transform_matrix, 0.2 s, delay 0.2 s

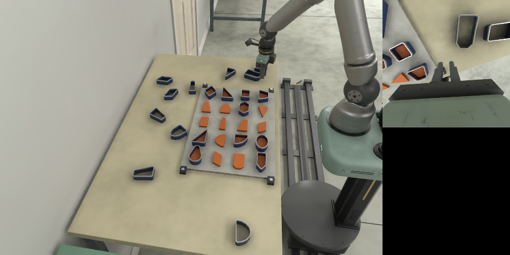R 384 -254 73, -1 0 -100, -31 -95 0, 15. Base. Camera 441 1004 915, 17 -70 -69, -98 -19 -5
matrix: 0.951 -0.309 -0.006 0.384 -0.309 -0.951 0.001 -0.254 -0.006 0.001 -1.000 0.073; gripper: 0.015
base: 0.000 0.000 0.000

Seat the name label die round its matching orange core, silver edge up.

matrix: 0.959 -0.283 0.001 0.399 -0.283 -0.959 0.003 -0.340 0.000 -0.003 -1.000 0.071
